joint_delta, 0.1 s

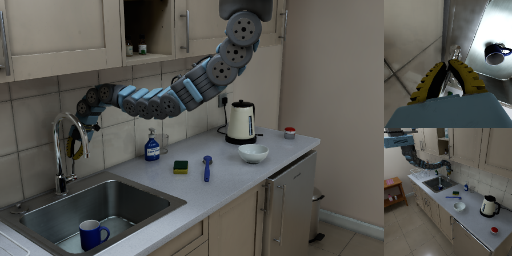R joints -29 18 16 10 31 -27 -109, 823 150 1053, 28 24 -93, -86 -36 -36, 5. Torso joints 506. Base. Camera -531 1049 1636, 60 -75 -28, -78 -63 0

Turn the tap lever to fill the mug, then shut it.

R507476505531532485544495 B500500500
